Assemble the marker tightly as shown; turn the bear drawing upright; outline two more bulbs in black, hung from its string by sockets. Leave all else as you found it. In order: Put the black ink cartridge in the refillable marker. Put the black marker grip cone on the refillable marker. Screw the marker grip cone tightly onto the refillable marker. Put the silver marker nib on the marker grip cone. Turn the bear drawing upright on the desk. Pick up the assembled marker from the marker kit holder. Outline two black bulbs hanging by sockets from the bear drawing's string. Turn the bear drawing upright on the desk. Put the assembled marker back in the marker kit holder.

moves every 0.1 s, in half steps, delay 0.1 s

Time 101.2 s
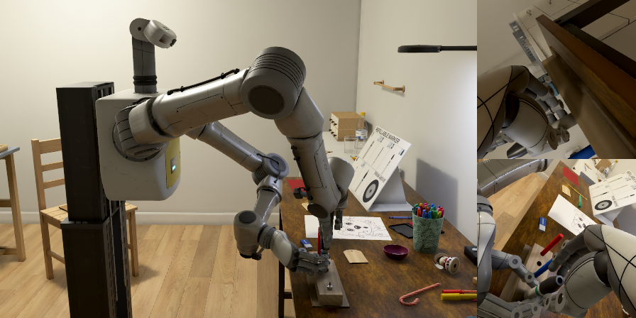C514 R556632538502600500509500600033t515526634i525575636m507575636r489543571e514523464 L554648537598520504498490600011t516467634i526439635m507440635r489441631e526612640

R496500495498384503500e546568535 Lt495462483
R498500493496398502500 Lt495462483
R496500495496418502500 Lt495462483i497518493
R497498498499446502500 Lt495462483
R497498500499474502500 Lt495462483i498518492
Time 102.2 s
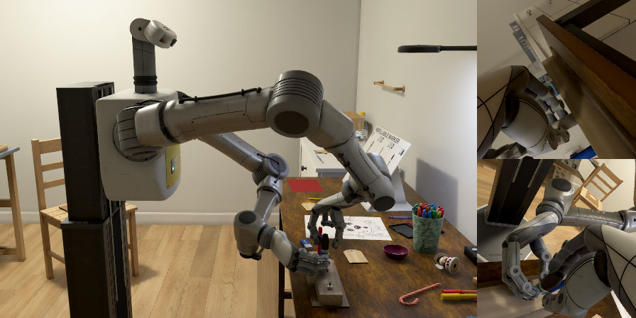C514 R556633538500600501427500568033t515526634i525575636m507575636r489543571e525534476 L554648537598520504498490600011t516467634i526439635m507440635r489441631e526612640

R498498499 Lt495462483
Lt495462483
Lt495462483
Lt495462483
Lt495462483
R496498502t500502500i500497500m500497500 Lt495462483i496517493
R493498502t501505500i500494500m500494500 Lt495462483
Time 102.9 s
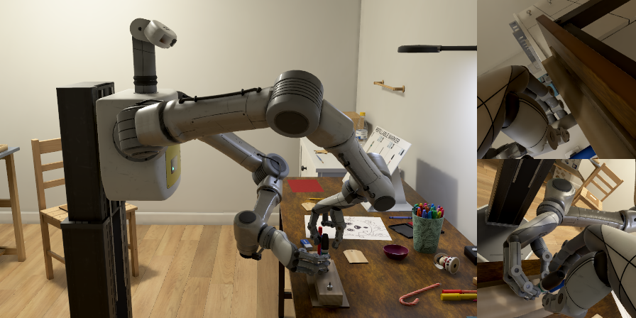C514 R556633537500600501427500568033t515526634i525575636m507575636r489543571e525534476 L554648537598520504498490600011t516467634i526439635m507440635r489441631e526612640

R492498501 Lt495462483
Rt501504500i500494500m500494500 Lt495462483i497518492m499513493
Rt501504500i500494500m500494500 Lt495462483
Ri500494500m500494500 Lt495462483
Rt501504500i500494499m500494499 Lt495462483i497517493r500505498
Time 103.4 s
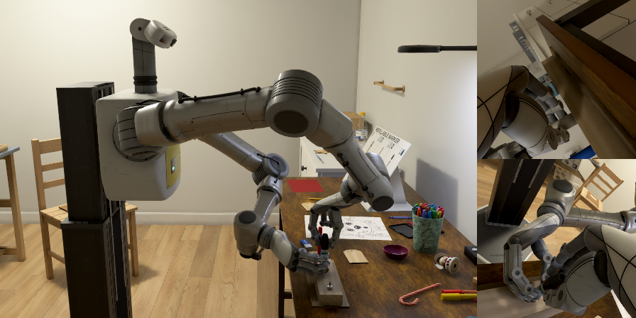C514 R555633537500600501427500568017t516533634i525566636m507566636r489543571e525534476 L554648537598520504498490600011t516467634i525439635m508440635r489441631e526612640

Rt500501500i500498499m499498499 Lt495462483
R497500500500504500500t501508498i499496499m499496498r500500499 Lt495462483m497514492
R497500500500520500500t501515495i499494498m499494497r500500497 Lt495462483
R498498503500540500500t502518494i499492497m500493496 Lt495462483
R498498503500562500500t501516495r500500497 Lt495462483m501512493
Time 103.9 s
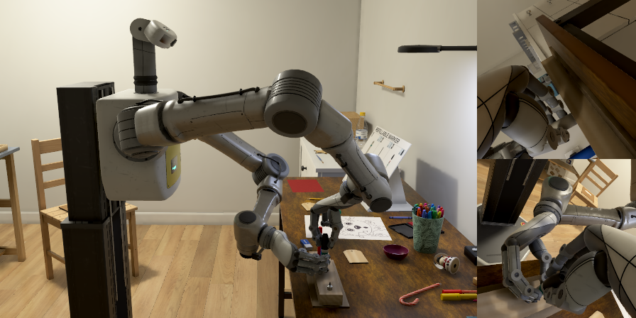C514 R555633537500600500433500575013t516535634i526564636m507564635r489543569e524534474 L554648537598520504498490600011t516467634i526439635m504441634r489441631e526612640

R499498502500576500500t501516495i498491497m500491496r500500497 Lt495462483m502512494
R497498500500584500500t501516495m499491497r500500497 Lt495462483
R497498500501586498500t501516495r500500497 Lt495462483
R499498502501586498500t501516495r500501497 Lt495462483
R499498502501586498500t501516495m500492497r500501497 Lt495462483m499512494
